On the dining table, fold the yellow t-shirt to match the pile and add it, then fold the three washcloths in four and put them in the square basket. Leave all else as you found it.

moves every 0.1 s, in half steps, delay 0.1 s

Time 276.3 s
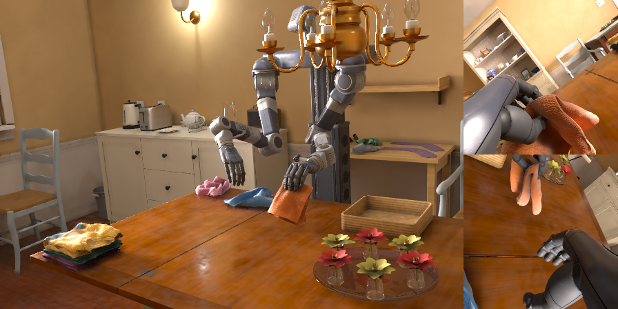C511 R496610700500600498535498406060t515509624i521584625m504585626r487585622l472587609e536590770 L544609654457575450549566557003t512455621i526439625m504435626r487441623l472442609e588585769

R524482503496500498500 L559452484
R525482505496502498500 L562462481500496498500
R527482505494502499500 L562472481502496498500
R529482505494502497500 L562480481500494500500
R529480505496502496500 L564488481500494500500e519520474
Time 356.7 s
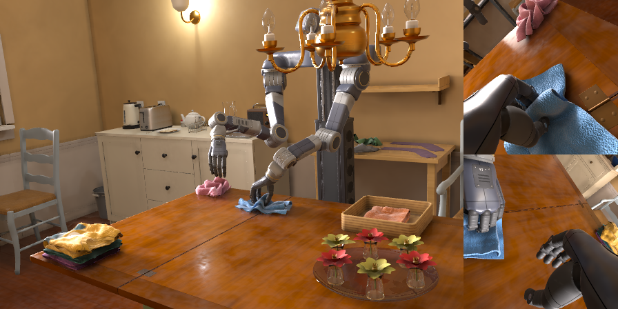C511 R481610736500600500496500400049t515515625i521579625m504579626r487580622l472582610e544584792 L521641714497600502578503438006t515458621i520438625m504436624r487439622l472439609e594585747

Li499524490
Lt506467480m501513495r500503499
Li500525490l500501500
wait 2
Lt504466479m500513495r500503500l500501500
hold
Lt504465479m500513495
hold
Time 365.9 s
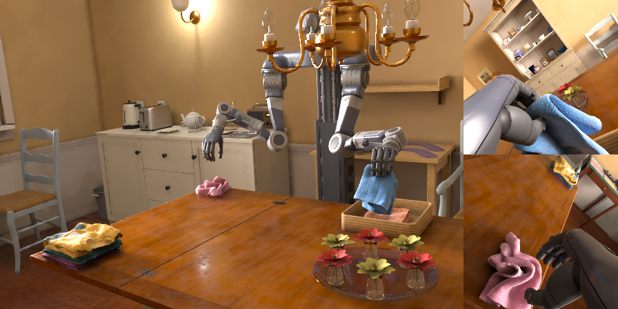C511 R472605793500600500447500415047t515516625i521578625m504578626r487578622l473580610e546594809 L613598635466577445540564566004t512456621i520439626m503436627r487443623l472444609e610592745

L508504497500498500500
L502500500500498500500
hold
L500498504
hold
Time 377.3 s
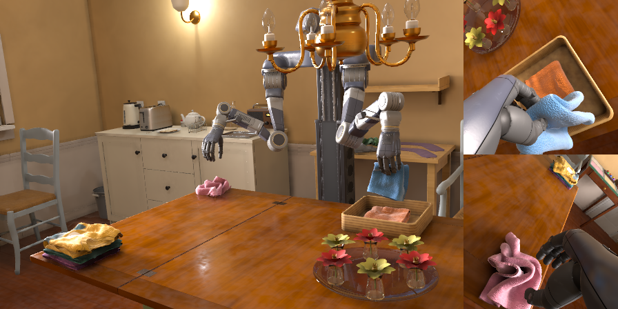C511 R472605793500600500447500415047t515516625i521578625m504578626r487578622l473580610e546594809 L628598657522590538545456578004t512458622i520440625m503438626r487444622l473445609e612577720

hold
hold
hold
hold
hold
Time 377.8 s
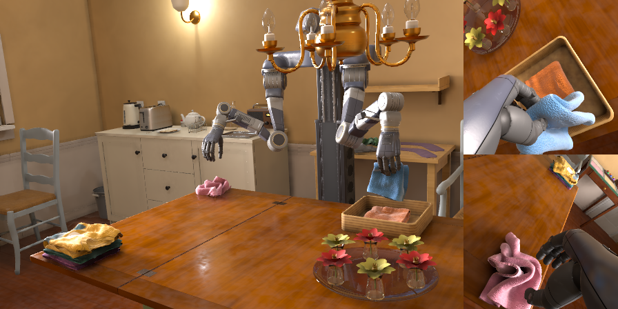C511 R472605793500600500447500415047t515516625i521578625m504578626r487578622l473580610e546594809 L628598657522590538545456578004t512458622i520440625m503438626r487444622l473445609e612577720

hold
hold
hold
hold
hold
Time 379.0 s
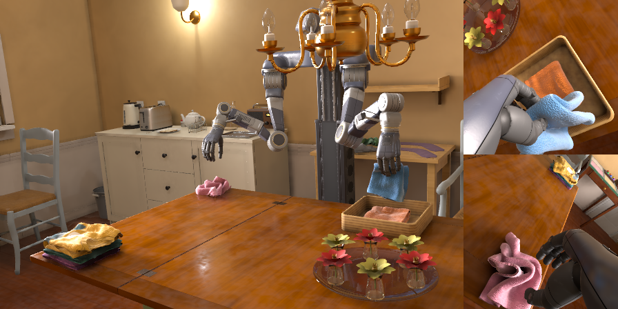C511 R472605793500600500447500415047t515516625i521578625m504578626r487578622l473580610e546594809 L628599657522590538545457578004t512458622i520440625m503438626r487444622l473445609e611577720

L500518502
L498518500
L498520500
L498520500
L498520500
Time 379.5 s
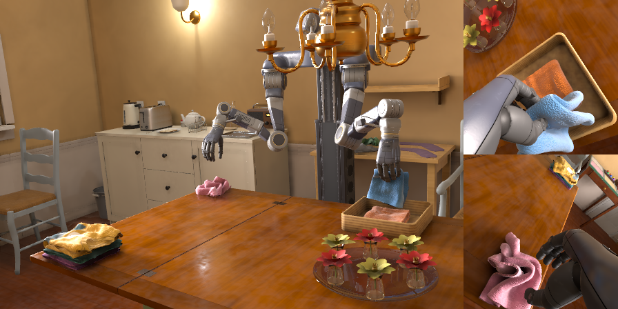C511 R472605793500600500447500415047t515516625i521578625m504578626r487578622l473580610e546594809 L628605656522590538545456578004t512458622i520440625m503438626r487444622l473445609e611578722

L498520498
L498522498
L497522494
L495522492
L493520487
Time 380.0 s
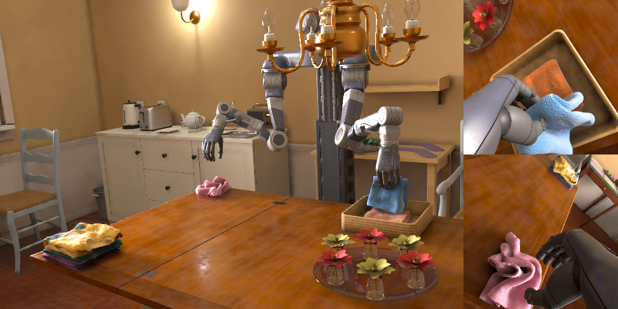C511 R472605793500600500447500415047t515516625i521578625m504578626r487578622l473580610e546594809 L627611655522590538545456578004t512458622i520440625m503438626r487444622l473445609e612580723

L488520483
L486518479
L486518477
L486518477
L486518477
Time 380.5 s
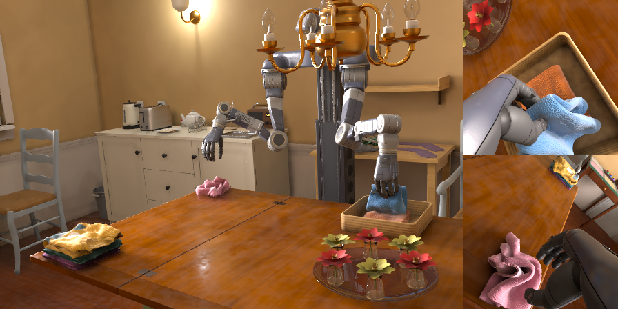C511 R472605793500600500447500415047t515516625i521578625m504578626r487578622l473580610e546594809 L623617649522590538545456578004t512458622i520440625m503438626r487444622l473445609e612578721

L488516479
L488514481
L488516483
L488514483
L490512485
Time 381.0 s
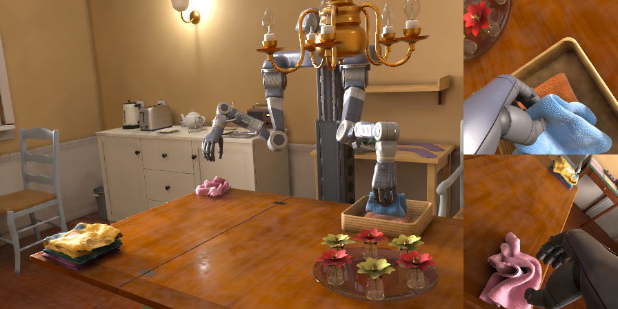C511 R472605793500600500447500415047t515516625i521578625m504578626r487578622l473580610e546594809 L620622643522590538545456578004t512458622i520440625m503438626r487444622l473445609e612575718

L490512485
L490510485
L491510487
L493510489
L493506489
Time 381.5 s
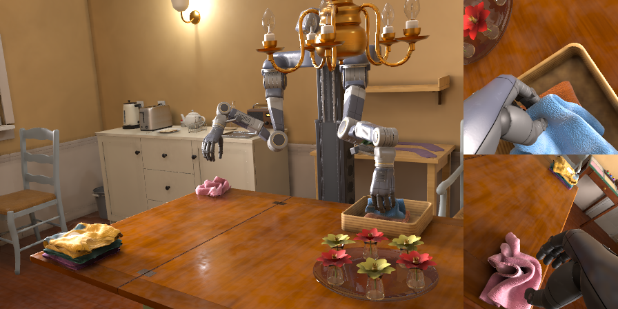C511 R472605793500600500447500415047t515516625i521578625m504578626r487578622l473580610e546594809 L617626638522590538545456578004t512458622i520440625m503438626r487444622l473445609e613572714

L493506491
L493504493
hold
hold
L500500502
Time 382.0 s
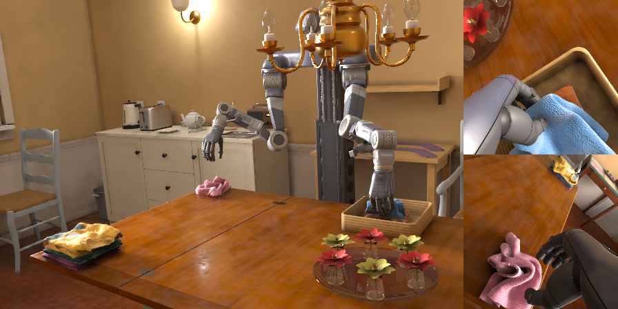C511 R472605793500600500447500415047t515516625i521578625m504578626r487578622l473580610e546594809 L615627636522590538545456578004t512458622i520440625m503438626r487444622l473445609e614569712

hold
hold
L500498500496500502500t509463477
L498498500490500505500t507473486i500519492m501511495r501499500l499496500
L498500500489500507500t504496498i501504498m501502498r501493500l500493500
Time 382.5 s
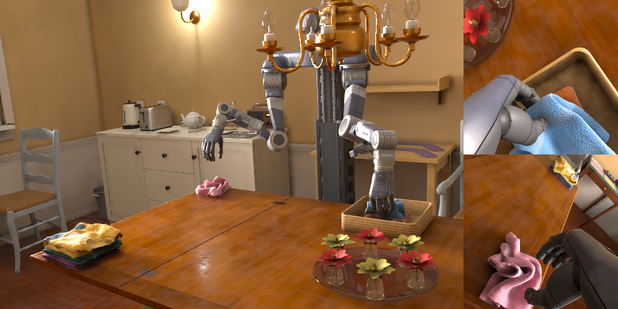C511 R472605793500600500447500415047t515516625i521578625m504578626r487578622l473580610e546594809 L615628635521591536545459579004t512458622i520440625m503438626r487444622l473445609e614569712

L498498498491500507500t503513502i500494500m500496499r501491499l499489500
L496498498490500505500t503516502i499493500m500496499r500490499l500493500
L498498496488500505500t503512503i499497500m500500499r500496500l500495500
L498500498487500507500t501515501i500491500m500493500r500491500l500490500
L498498500485500510500i500491500m500491500r500490500l500488500
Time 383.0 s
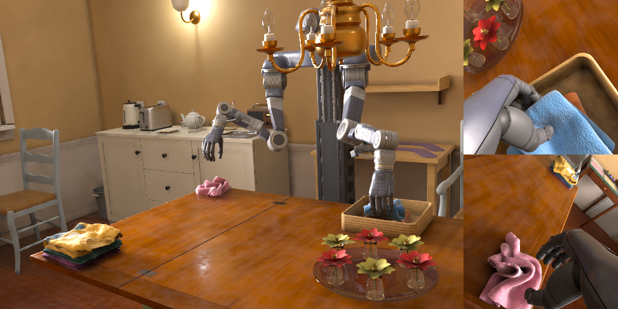C511 R472605793500600500447500415047t515516625i521578625m504578626r487578622l473580610e546594809 L614628634515595526547470583024t516473625i521434626m504434625r488434622l472434609e613574716

L498496500485500510500t499507500l500490500
L498496500485500510500r500496500
L498498498485500510500
L500498498485500510500
L498494496487500507500
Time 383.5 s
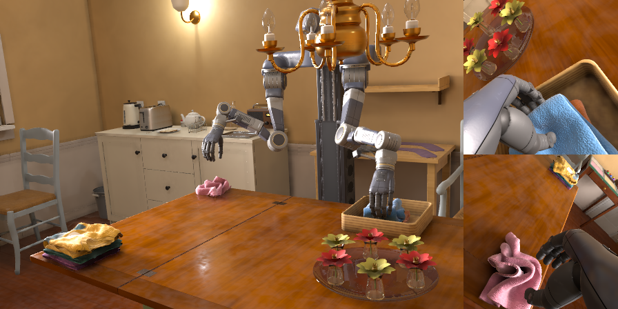C511 R472605793500600500447500415047t515516625i521578625m504578626r487578622l473580610e546594809 L613628632506599512549487586042t515482625i521425626m504425625r488424622l472422610e612579722

L496490496488500505500
L495488492488500505500
L497490492489500507500
L497490494489500507500e492500505
L495488494491500507500e492500503
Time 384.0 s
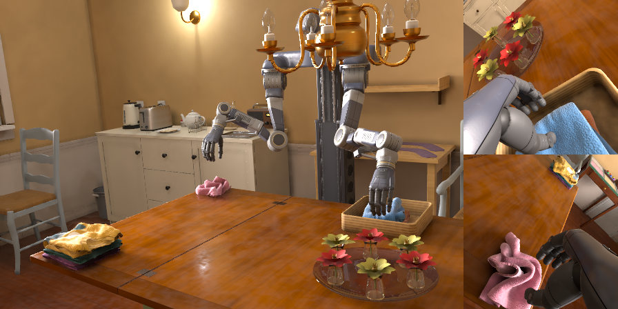C511 R472605793500600500447500415047t515516625i521578625m504578626r487578622l473580610e546594809 L612626630500600500550500587042t515482625i521425626m504425625r488424622l472422610e612581725

L495478494492500505500
L497470494494500503500
L498464496496500502500
L502464500496500502500
L513468511496502502500
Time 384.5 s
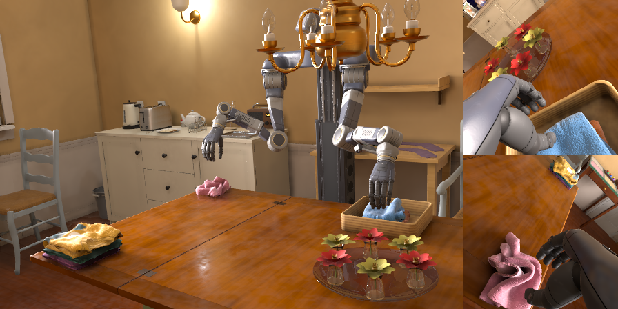C511 R472605793500600500447500415047t515516625i521578625m504578626r487578622l473580610e546594809 L611619628497600495550506587042t515482625i521425626m504425625r488424622l472422610e610581725

L525474526
L531476531498502502500
L531474531496504502500
L531474531
L531474531498504500500
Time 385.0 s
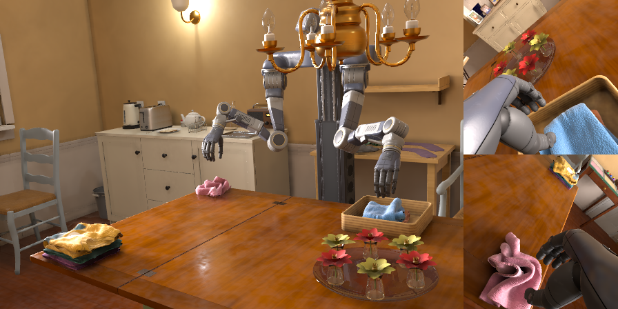C511 R472605793500600500447500415047t515516625i521578625m504578626r487578622l473580610e546594809 L618611634495599491552510585042t515482625i521425626m504425625r488424622l472422610e612583728

L529476531498504502500
L529476531498502502500
L531474531498502502500
L532474533498504502500
L529474531498504502500
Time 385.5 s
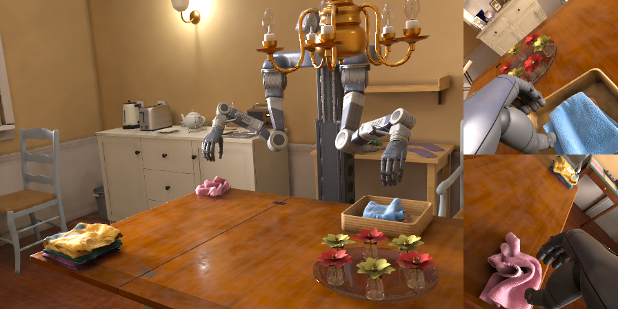C511 R472605793500600500447500415047t515516625i521578625m504578626r487578622l473580610e546594809 L626605642493599489554513583042t515482625i521425626m504425625r488424622l472422610e614586730

L529476529e502498498
L518486518500502500500
hold
hold
hold
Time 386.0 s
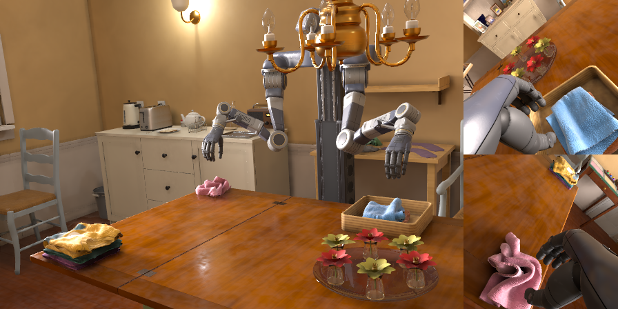C511 R472605793500600500447500415047t515516625i521578625m504578626r487578622l473580610e546594809 L631601647492599489556514582042t515482625i521425626m504425625r488424622l472422610e615586730

L500498502 B500499500
B499493499
B496482498
L497494506498500500500 B494469496
B492457494
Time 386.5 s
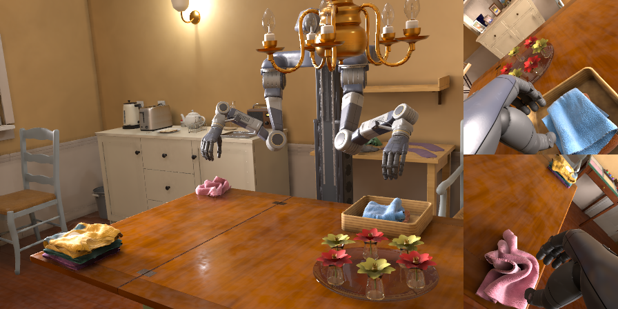C511 R469605797500600500446500416047t515516625i521578625m504578626r487578622l473580610e544594812 L627602650492599489556513582042t515482625i521425626m504425625r488424622l472422610e613586733

B490448493
B489443493
B488441493
B488441493
B489444493
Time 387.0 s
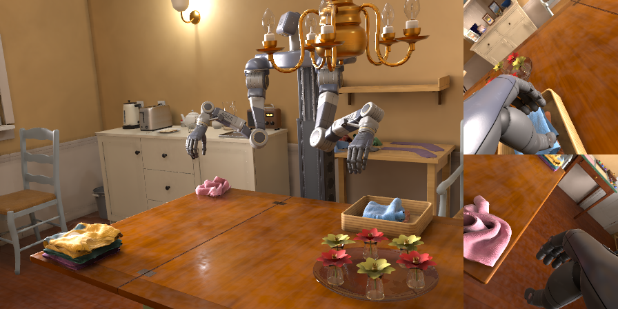C511 R448605825500600500444500417047t515516625i521578625m504578626r487578622l473580610e526594836 L602601674492599489558514580042t515482625i521425626m504425625r488424622l472422610e592586755

B490449493
B492458494
B494468496
B496481497
B498493499
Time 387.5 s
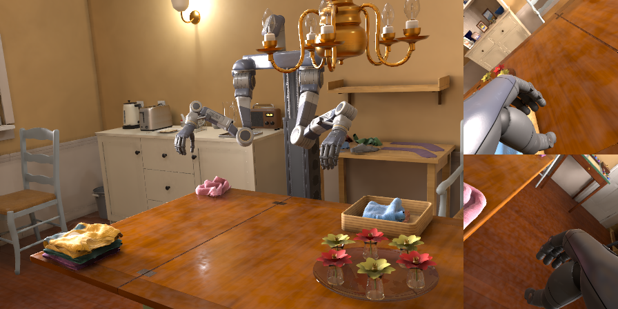C511 R433605848501600499442500418047t515516625i521578625m504578626r487578622l473580609e509594858 L583600693492599488560514579042t515482625i521425626m504425625r488424622l472422610e574586776

L508504495
hold
hold
hold
hold
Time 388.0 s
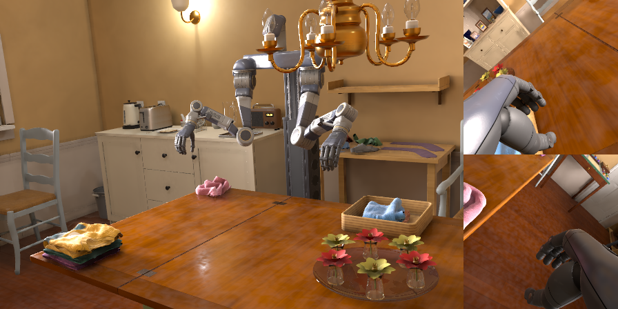C511 R434605847500600500442500418047t515516625i521578625m504578626r487578622l473580610e509594860 L584601693491599489560514579042t515482625i521425626m504425625r488424622l472422610e573586777

hold
hold
hold
hold
R502500496500496500500t500499500i500501500m500502500r500501500l500502500 L488496519t500501500i500498500m500498501r500498500l500498500
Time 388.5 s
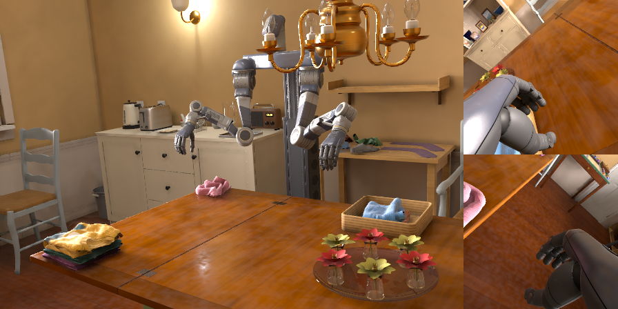C511 R433605848500600500442500418047t515516625i521578625m504578626r487578622l473580609e508594860 L584601693491599489560514579042t515482625i521425626m504425625r488424622l472422610e573586777

R503500492498492500500 L474496537498498502500
R505500487498488500500 L469496546496496502500m500499500r500499500
R505498485498486500500i500501500r500501500 L465496548
R506498483498486500500 L461496550498498502500
R506500479498484500500 L459498553498498502500
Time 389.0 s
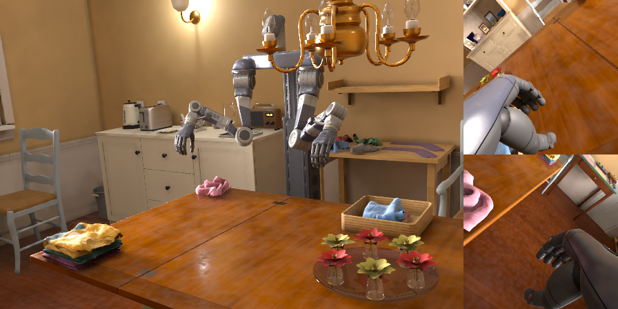C511 R434605844500600499450499413049t515515625i521579625m504579626r487579622l473582610e508593859 L576600703491599487558516580044t515483625i521423626m504423625r488423622l472421610e572591788

R506500479498482500500 L458498557496496502500
R508500479498482500500 L454498559496496502500
R508498477496482502500 L452498561496496504500
R507498475496482502500 L450498562
R507500475498480500500 L448498564496498502500
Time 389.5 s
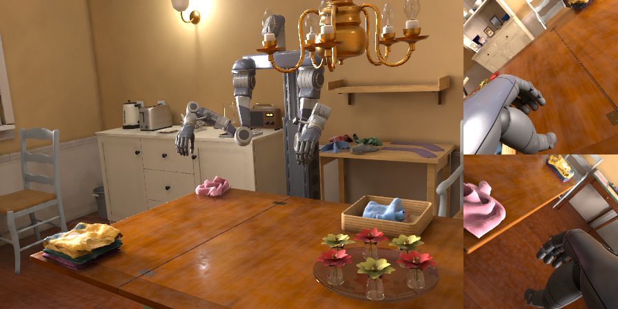C511 R436605837499600497466497406049t515515625i521579625m504579626r487580622l473582610e506593858 L563600719489598483555520581045t515483625i521423626m504423625r488423622l472421610e579597808

R507500475498480500500 L446500564496496504500
R507498475498480500500 L444500564496496504500
R507498475498480500500 L442500564497496506500
R507500475496480500500 L440502565499496508500
R507500475496480500500 L439504567499498510500
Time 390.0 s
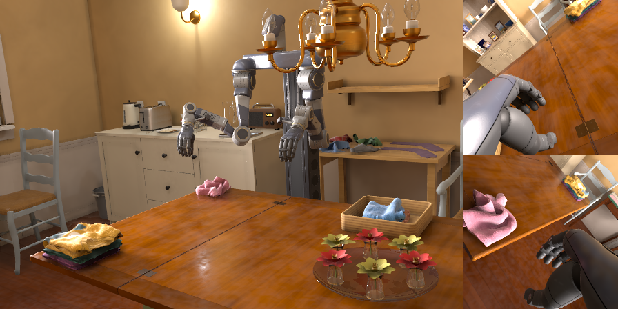C511 R438605830500600495485495401049t515515625i521579625m504579626r487580622l473582610e504592855 L547600736486597479551525582045t515483625i521423626m504423625r488423622l472421610e599598824

R508498477498482500500 L437504567499498512500
R508498477498482500500 L437506569499498512500
R506500479498484500500 L437510569499498512500
R506498481498484502500e495492486 L437512567499498512500
R506498481498484502500 L438512561499498512500
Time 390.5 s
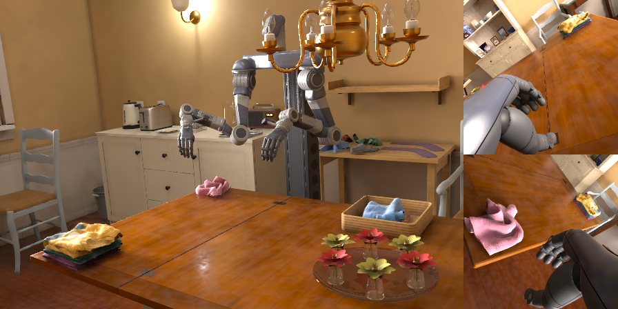C511 R439605823501600493502493400049t515515625i521579625m504579626r487580622l473582610e502590853 L528602754476594477546531583045t515483625i521423626m504423625r488423622l472421610e613594827

R506500481498486500500 L442512556499498512500
R505500485498490500500 L445514552501498512500
R505498489498492500500 L449514548501498512500
R503498494498494500500 L454512539499500510500
L457514533499500510500
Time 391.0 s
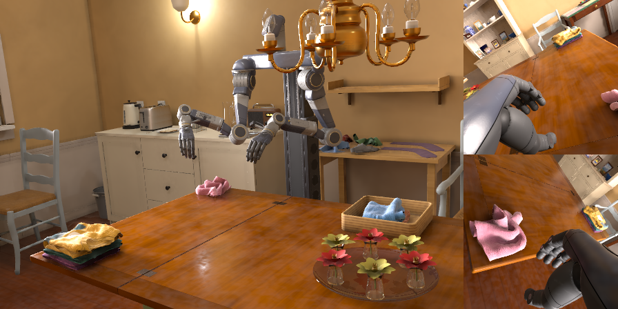C511 R440605819501600491513491401049t515515625i521579625m504579626r487580622l473582610e500589851 L512606768467591476541537583045t515483625i521423626m504423625r488423622l472421610e613595823

L461516528501498512500
L463516526501498510500
L466516526501500510500
L468518523501500510500
L470520521501500508500
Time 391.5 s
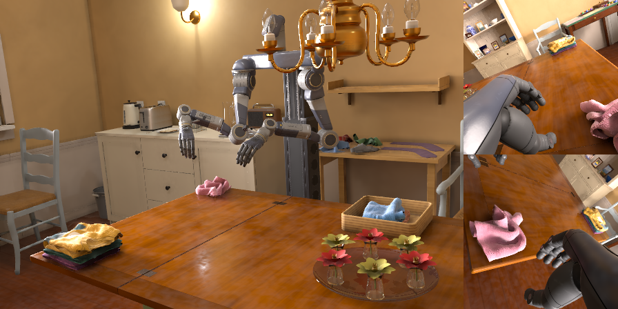C511 R440605819501600491514491401049t515515625i521579625m504579626r487580622l473582610e500589851 L501610776458588476537540584045t515483625i521423626m504423625r488423622l472421610e609596820

L472520519501500508500
L476520517501500508500
L479520514501500508500
L481518512501500508500
L485518512501498508500
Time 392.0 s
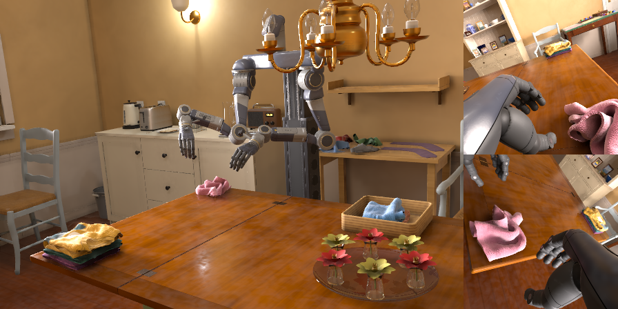C511 R440605819501600491514491401049t515515625i521579625m504579626r487580622l473582610e500589851 L493616780452585477534542584045t515483625i521423626m504423625r488423622l472421610e605597818

L487518509501498508500
L489516507501500506500
L490514505500500504500
L494512505500500504500
L498508504500500504500
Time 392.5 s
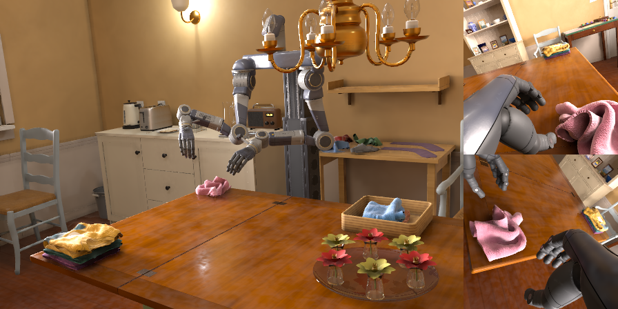C511 R440605819501600491514491401049t515515625i521579625m504579626r487580622l473582610e500589851 L489621782447582477530544585045t515483625i521423626m504423625r488423622l472421610e603598817

L500502502
hold
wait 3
L504498500
L504498498
hold
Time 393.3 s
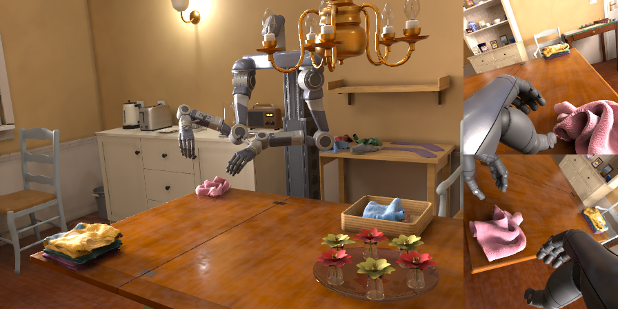C511 R440605819501600491514491401049t515515625i521579625m504579626r487580622l473582610e500589851 L489621782446581477530544585045t515483625i521423626m504423625r488423622l472421610e603598817

hold
hold
L496510496
L489520491
L487524489
L487524489
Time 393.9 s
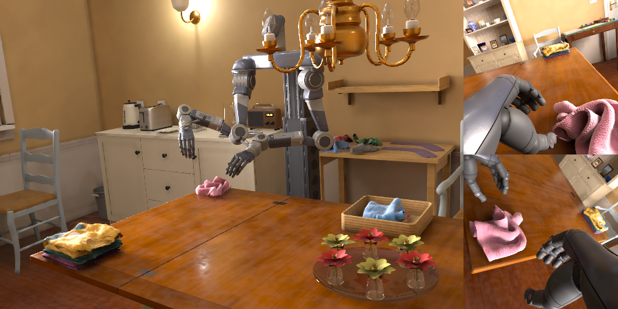C511 R440605819501600491514491401049t515515625i521579625m504579626r487580622l473582610e500589851 L488623781446581477530544585045t515483625i521423626m504423625r488423622l472421610e602598817

L487522489
L487520489
L489516487
L488512485
L488510485
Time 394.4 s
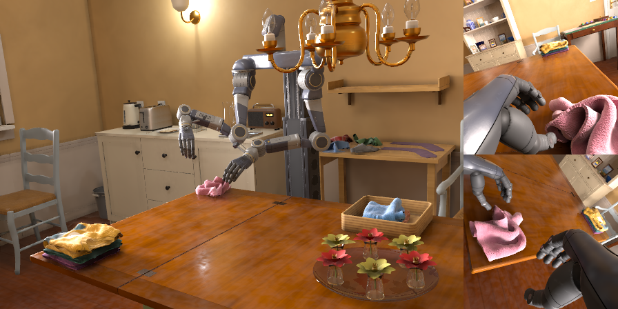C511 R440605819501600491514491401049t515515625i521579625m504579626r487580622l473582610e500589851 L483630777446581477530544585045t515483625i521423626m504423625r488423622l472421610e598598816

L490508485
L493504487
L493502489
L495502488
L495502488
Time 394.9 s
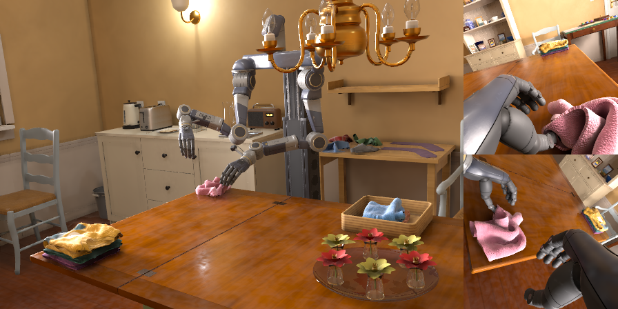C511 R440605819501600491514491401049t515515625i521579625m504579626r487580622l473582610e500589851 L480632773446581477530544585045t515483625i521423626m504423625r488423622l472421610e594599816

hold
L500500498
Lt500498499i500501500r500503500l500503500
Lt501493499i500503500m500501500r500506500l500506500
L502500502t500496500i500504500m500503500r500503500l500502500
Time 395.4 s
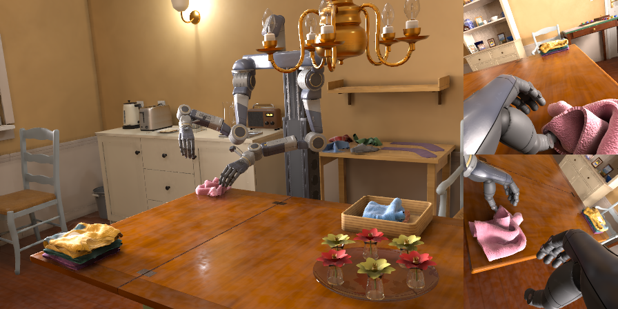C511 R440605819501600491514491401049t515515625i521579625m504579626r487580622l473582610e500589851 L479632771446581477530544585044t515482625i521423626m504423625r488423622l472421610e593599815

L502500504t500492499i500505499r500504500l500504500
L503500506t501480495i500511498m500506499r500504500l500504500
L505500506t500500499i500501500m500502500
Lt501491498i500506499m500504499r500504500l500504500
L502500504t499507503i500500501m500502501r500502500
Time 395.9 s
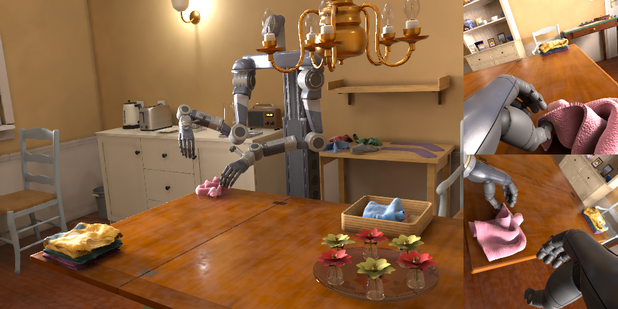C511 R440605819501600491514491401049t515515625i521579625m504579626r487580622l473582610e500589851 L480633772446581477530544585021t516466622i521433624m504429625r488431622l472428610e594599815

L503502506t500502502i500503501m500504501r500504500l500504500
Lt499503502i500502501m500504501
L502500504t500497500i500505500m500506500r500505500l500505500
L503500506t500498500i500503500m500503500r500504500
L503500506t501488496i500507498m500504498r500505500l500505500
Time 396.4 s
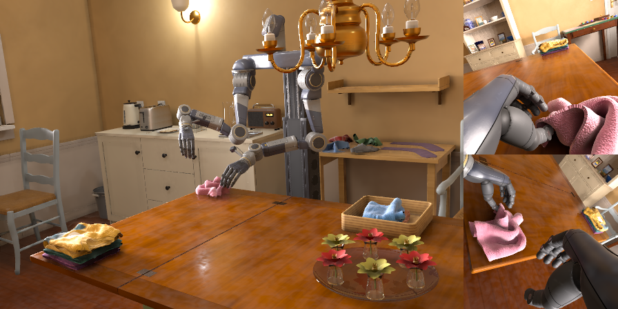C511 R440605819501600491514491401049t515515625i521579625m504579626r487580622l473582610e500589851 L480633773446581477530544585021t515471624i521436626m504434626r488436622l472433610e594599815

L502502504t500498500i500503500m500504500r500503500l501504500
L502502504t500498501i500504500m500505500r500505500l501506500
L503502506i500502501r500505500l500506500
L505500506t500498501i500504500m500505500r500505500l500506500
L505500506t500495500i500505500m500505500r500505500l500506500
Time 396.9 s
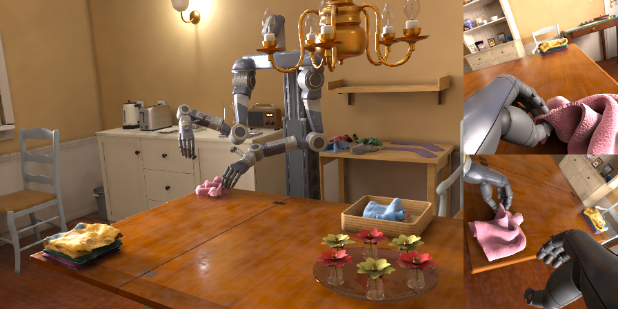C511 R440605819501600491514491401049t515515625i521579625m504579626r487580622l473582610e500589851 L480634774446581477530544585010t515466624i521442625m504440625r488443622l473442610e594599815

L503500506t500494500i500505500m500505500r500505500l500506500
L503502506t500494500i500505500m500505500r500505500l500506499
Lt500494500i500506500m500506500r500505500
Lt500492499i500507498m500506499r500504500
Lt500496499i500508498m500507499
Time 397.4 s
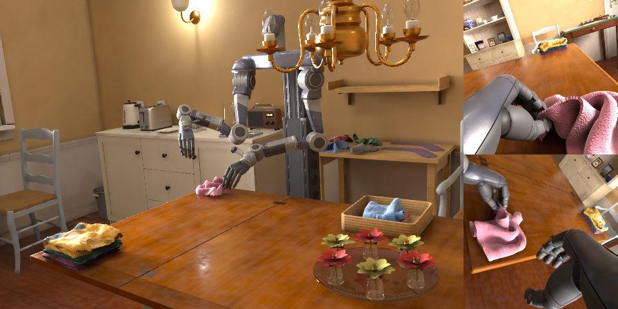C511 R440605819501600491514491401049t515515625i521579625m504579626r487580622l473582610e500589851 L481634775446581477530544585002t515463626i521446627m504447626r488450622l472450609e595599816

Lt501477491i499513495m501507496
Lt504459480i498521490m501510494
Lt507447468i496529485m502513491
Lt507449469
hold
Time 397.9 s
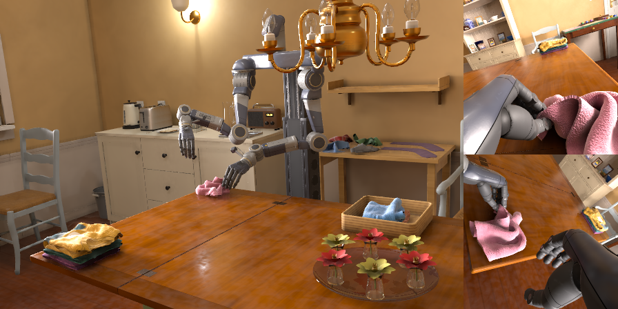C511 R440605819501600491514491401049t515515625i521579625m504579626r487580622l473582610e500589851 L481634775446581477530544585000t515461625i521447627m503450625r488453622l472451609e595599816

Lm503512493
hold
L504494500
L508488497m502513493
L510486495
